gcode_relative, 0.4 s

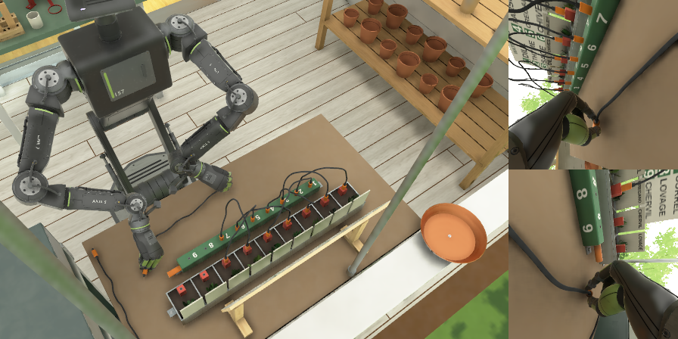R 553 -238 821, 23 -57 -79, 94 35 2, 0, tips 10 37 123, 24 55 126, 7 44 66, -9 40 58, -21 40 53. L 422 147 821, -18 58 -79, -95 -30 -1, 0, tips 14 -37 124, 16 -60 126, 7 -44 68, -10 -40 60, -21 -40 55. Base. Camera 1132 -247 2206, -43 31 -85, 56 83 3

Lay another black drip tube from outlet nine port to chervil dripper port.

T1 G91 G1 X-4.5 Y14.0 Z8.7 A13.7 B5.0 C0.6 S0.0
T1 M100 (thumb) 2.0 -9.5 3.7
T1 M100 (index) -1.3 10.6 4.6
T1 M100 (middle) 0.0 1.1 -1.6
T1 M100 (ring) -1.0 0.7 -0.4
T1 M100 (little) -0.2 0.4 -1.2
T2 G91 G1 X5.4 Y-14.2 Z8.9 A-13.6 B-4.4 C1.0 S0.0
T2 M100 (thumb) -1.1 5.2 2.1
T2 M100 (index) -0.9 -5.9 2.0
T2 M100 (middle) 0.1 -0.2 -3.6
T2 M100 (ring) 0.1 -0.8 -1.7
T2 M100 (little) -0.5 -1.2 -3.2
